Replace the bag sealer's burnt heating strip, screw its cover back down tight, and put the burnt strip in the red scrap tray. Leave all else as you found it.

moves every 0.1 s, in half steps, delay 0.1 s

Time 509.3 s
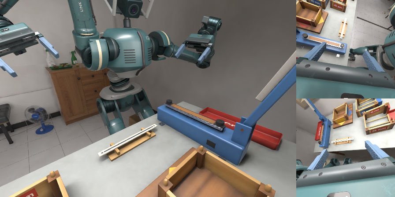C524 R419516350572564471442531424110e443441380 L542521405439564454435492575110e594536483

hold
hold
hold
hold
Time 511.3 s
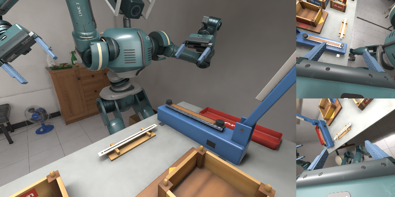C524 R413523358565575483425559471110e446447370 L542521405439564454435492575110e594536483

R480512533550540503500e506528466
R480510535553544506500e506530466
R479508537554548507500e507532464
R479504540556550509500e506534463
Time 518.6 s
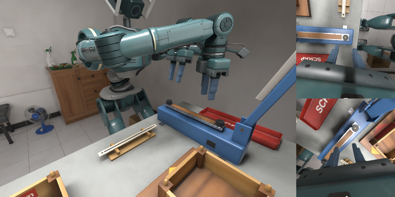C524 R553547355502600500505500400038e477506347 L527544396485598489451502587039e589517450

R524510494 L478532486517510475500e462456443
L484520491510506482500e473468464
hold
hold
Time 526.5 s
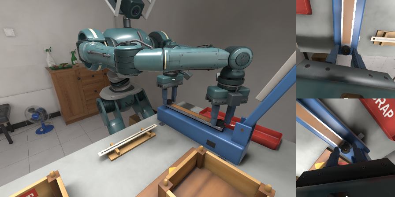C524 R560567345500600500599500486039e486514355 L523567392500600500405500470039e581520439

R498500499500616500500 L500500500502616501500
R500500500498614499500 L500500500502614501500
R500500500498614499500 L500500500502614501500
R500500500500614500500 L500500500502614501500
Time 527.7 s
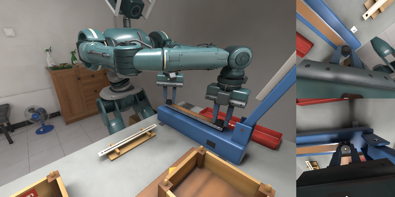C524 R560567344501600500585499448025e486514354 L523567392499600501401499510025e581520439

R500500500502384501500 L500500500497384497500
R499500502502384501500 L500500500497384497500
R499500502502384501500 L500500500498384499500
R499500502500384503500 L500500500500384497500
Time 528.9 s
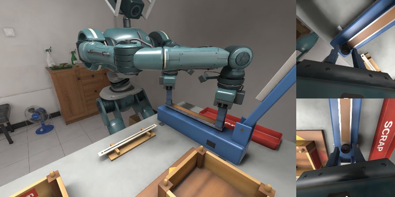C524 R560567345501600500577500564038e486513355 L523567392500600500458500409039e581522439

R500500500498614499500 L500500500503614500500
R500500500498616499500 L498500499503616500500
R500500500500614500500 L498500499502616501500
R500500500500614500500 L500500500502614501500
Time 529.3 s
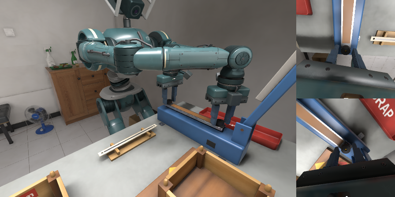C524 R560567345500600500600499495038e486513354 L523567392500600501408500460039e580521438

R500500500500614500500 L502500501502614501500
R500500500498614499500e500510500 L500500500502614501500
R500500500498616499500 L501500498502616501500
R500500500500616500500 L501500498500616500500
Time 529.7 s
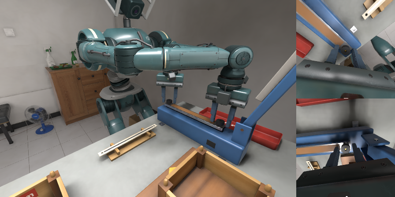C524 R560567345500600500556500417038e486514355 L523567392500600501414499550039e581518438

R500500500500600500474 L500500500500600500474
R500500500500522500500 L500500500500522500500
R500500500500438500500 L500500500499438502500
R500500500500394500500 L500500500499394502500
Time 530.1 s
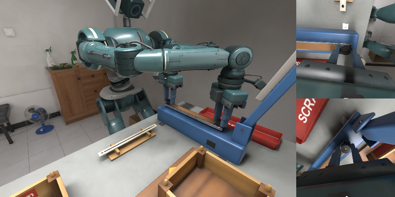C524 R560567344500600500512500401026e486515355 L523567392500600500446500584029e581518438

R500500500500384500500 L500500500498384499500
R500500500500386500500 L500500500498386499500
R500500500502386501500 L500500500498386499500
R500500500502386501500 L500500500498384499500
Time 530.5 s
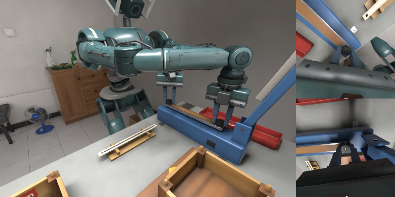C524 R560567344501600500579499439025e486514355 L523567392500600501402500520025e581519439

R500500500502384501500 L500500500498384499500
R500500500502384501500 L500500500498386499500
R499500502502386501500 L500500500498386499500
R499500502502386501500 L500500500497386497500
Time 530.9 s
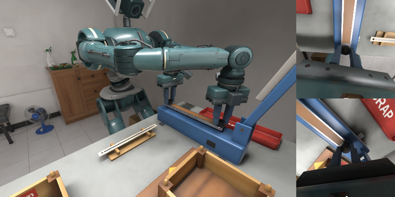C524 R560567344501600500598499519025e486514355 L523567392499600501420500441025e581521439

R499500502500386503500 L500500500498386496500
R499500502499384502500 L500500500498384499500
R499500502500392500500 L500500500498392499500e500504500
R499500502502432501500 L500500500498432499500
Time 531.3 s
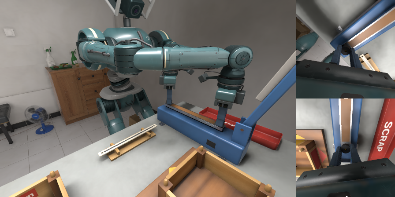C524 R560567344501600500543500590025e486513354 L523567392500600500500500400025e580523439

R499500502500474503500 L500500500500474500500
hold
hold
R499500502500546500514 L500500500500546500514
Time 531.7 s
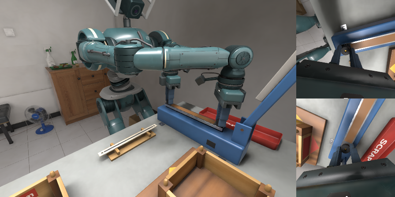C524 R560567344500600500524500597025e486513355 L523567392500600501521501402025e580523439

R499500502500594500500 L500500500500592500500
R498500499500614500500 L500500500502614501500
R500500497499616502500 L500500500502614501500
R501500498499616502500 L500500500502616501500
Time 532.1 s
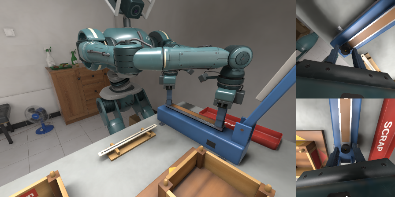C524 R560567345501600500570499572039e486513354 L523567392500600500468500405039e580522439

R502500501498616499500 L500500500502616501500
R499500502498614499500 L500500500500614500500
R498500499498614499500 L500500500500614500500
R500500500500614500500 L500500500502616501500
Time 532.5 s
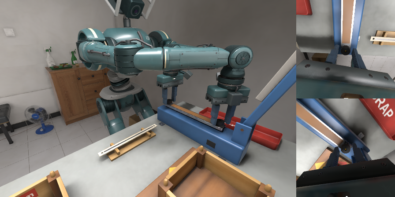C524 R560567344500600500600500496039e486513355 L523567392500600500408500460039e581520439

R500500500500616500500 L500500500502616501500
R500500500500616500500 L500500500502614501500
R500500500498614499500 L500500500502614501500
R502500501498614499500 L500500500500616500500
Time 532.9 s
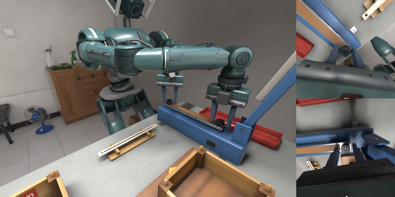C524 R560567344500600500555500417039e486514355 L523567392499600501414499551039e581518439

R500500500498600499474 L500500500500600500474
R500500500500522500500 L500500500500520500500
R500500500500438500500 L500500500500436500500
R500500500500394500500 L500500500500394500500
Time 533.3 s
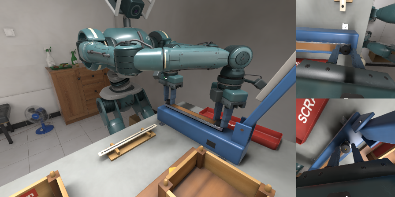C524 R560567344500600500511500401029e486514355 L523567392500600500446500584029e581518439

R500500500502386501500 L500500500498386499500
R500500500502384501500 L500500500498386499500
R500500500502384501500 L500500500498384499500
R500500500502386501500 L500500500498386499500
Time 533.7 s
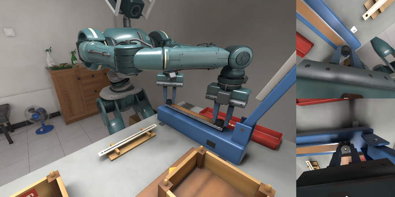C524 R560567344500600500585500448025e486513355 L523567392499600501400499510025e581519439

R500500500502386501500 L500500500498386499500
R500500500502384501500 L500500500498384499500
R500500500502386501500 L500500500498386499500
R499500502502384501500 L500500500500384497500
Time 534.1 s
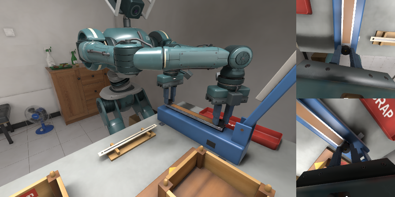C524 R560567344501600500598499518025e486513354 L523567392499600501419499441025e581521439

R499500502500384503500 L500500500500384497500
R499500502500384503500 L500500500500386497500
R499500502500400503513 L500500500500402497514
R500500500499478502500 L500500500500478500500
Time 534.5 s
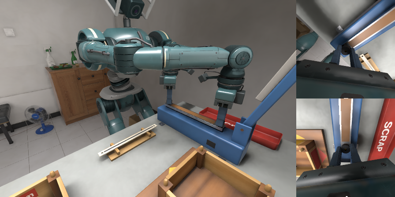C524 R560567344501600500544500590025e486513354 L523567392499600500499500400025e580523439

R500500500500562500500 L500500500500562500500
R500500500500606500500 L502500501500604500500
R498500499500614500500 L500500500503612500500
R500500500500614500500 L500500500503614500500
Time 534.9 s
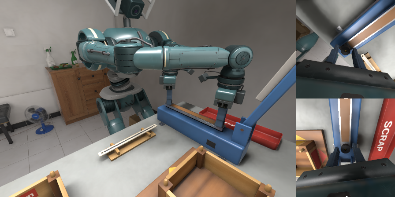C524 R560567344501600500570500571038e486513355 L523567392500600500468500405039e580522439

R500500500500614500500 L500500500502616501500
R500500500500614500500e497508500 L500500500502616501500
R500500500498616499500 L500500500502616501500
R500500500498616499500 L500500500502614501500
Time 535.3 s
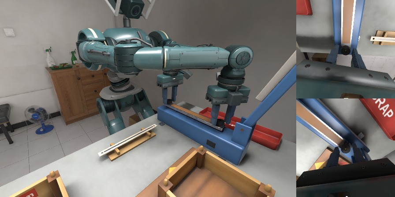C524 R560567344500600500600500496038e486513355 L523567392500600501408500460039e581520439

R500498500500614500500 L500500500502614501500
R500500500500616500500 L500500500500616500500
R500502500500616500500 L500500500500616500500
R500500500500614500500 L500500500502614501500
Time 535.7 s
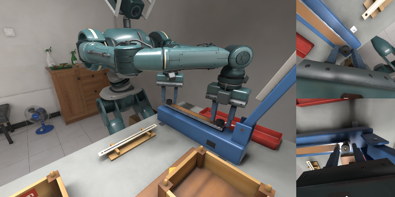C524 R560566344500600500563500423038e486514355 L523567392500600500409500542039e581519438

R500500500500598500474 L500500500502598501474
R500500500500522500500 L500500500500522500500
R500500500500438500500 L500500500500438500500
R500498500500394500500 L500500500500394500500
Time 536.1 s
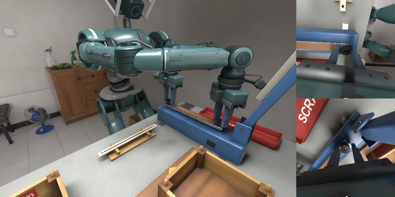C524 R560567344500600500512500401030e486514355 L523567392500600500446500584030e581518439

R500498500500384500500 L500500500498384499500
R500498500500384500500 L500500500498384499500
R500498500500384500500 L500500500498384499500
R500498500500386500500 L500500500498384499500
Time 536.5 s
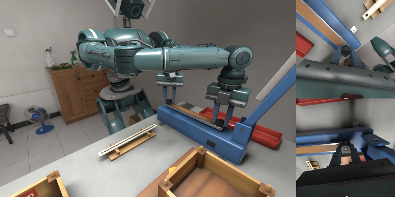C524 R560567344500600500579500439025e486514355 L523567392500600501402499520025e581519439

R500498500500386500500 L500500500497386497500
R500498500502384501500 L500500500497384497500
R500500500502384501500 L500500500498384499500
R500500500502386501500 L500500500498386499500
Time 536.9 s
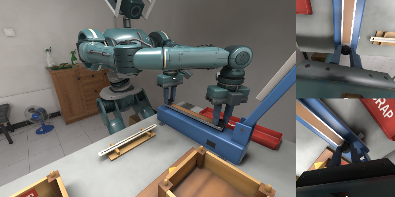C524 R560567344501600500598499518025e486513354 L523567392499600500420500440025e581521439

R500500500499384502500 L500500500498386499500
R500500500500384500500 L500500500498384499500
R500500500500394500500 L500500500498392499500
R500500500499432502500 L500500500498432499500
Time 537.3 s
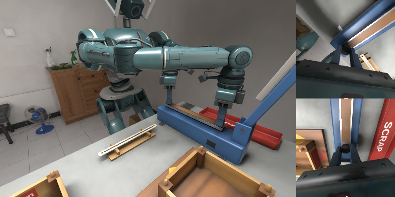C524 R560567344501600500552499585025e486513354 L523567392499600501490500400025e580523439

L500500500498474499500
R500500500500496500500
hold
R500500500499508502514 L500500500500508500514
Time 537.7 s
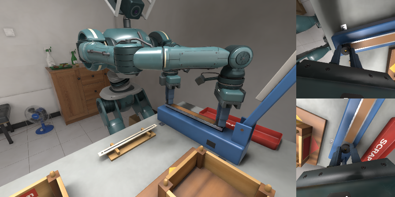C524 R560567344501600500524500597025e486513354 L523567392500600501521501402025e580523439

R500500500500546500500 L500500500500546500500
R500500500500588500500 L500500500500588500500
R500500500500610500500 L500500500500610500500
R499500502500614500500 L502500501500614500500
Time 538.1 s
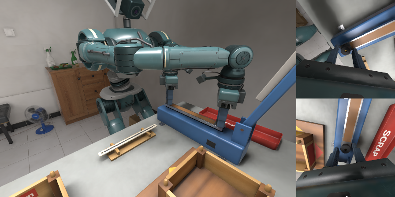C524 R560566344500600500554500584039e486513355 L523567392500600500489500401039e580523438

R499500502498614499500 L502500501502614501500
R500500500498616499500 L500500500502616501500
R501500498500616500500 L498500499502616501500
R500500500500616500500 L500500500500616500500
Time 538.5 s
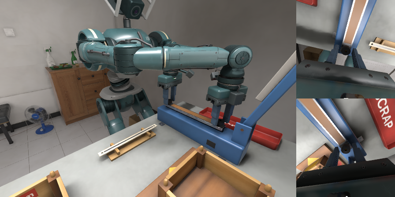C524 R560566345501600500599499517039e486513354 L523567392499600500419500442039e581521439

R500500500500614500500 L500498500500614500500
R500500500498614499500 L500500500502614501500
R500500500498614499500 L500500500503614500500
R500500500500616500500e499510502 L500500500502616501500
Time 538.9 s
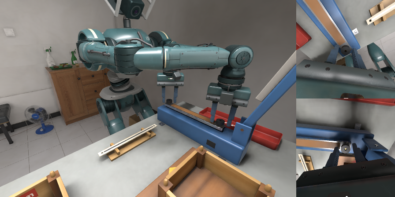C524 R560566344500600500579500438039e486513355 L523567392500600500402499521039e581519439

R500500500500616500500 L500500500502616501500
R500500500500598500473 L500500500500600500474
R500500500500522500500 L500500500500522500500
R500500500500438500500 L500500500500438500500
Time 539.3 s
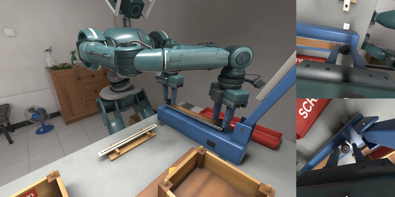C524 R560567344500600500510500401036e486514355 L523567392500600500448500585034e581518439

R500500500500394500500 L500500500500394500500
R500500500500384500500 L500500500498384499500
R500500500500386500500 L500500500498384499500
R500500500500384500500 L500500500498384499500
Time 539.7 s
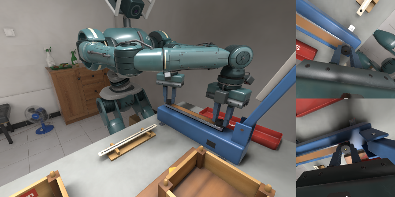C524 R560566344500600500565500424026e486514355 L523567392500600501408499540025e581519438

R500500500502384501500 L500500500498386499500
R500500500502384501500 L500500500497386497500
R500500500502386501500 L500500500497384497500
R500500500502386501500 L500500500498384499500
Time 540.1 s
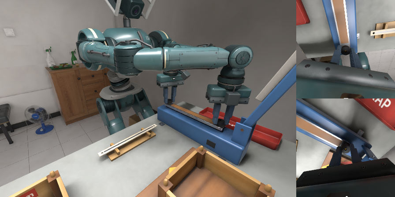C524 R560566344501600500600499508026e486513355 L523567392499600500414499450025e581521439

R500500500502386501500 L499500502498386499500
R499500502500384500500 L499500502498386499500
R499500502499384502500 L499500502500384500500
R500500500500400503513 L499500502500400500514
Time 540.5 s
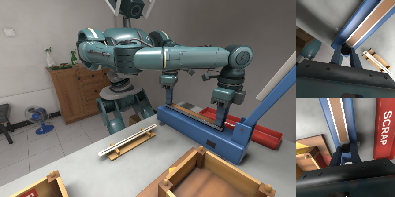C524 R560566344501600500569499573026e486513354 L523566392500600500470500405025e580522439

R500500500500478500500 L500500500500478500500
R500500500500562500500 L500500500500562500500
R498500499499606502500 L501500498502606501500
R500500500499616502500 L500500500502616501500
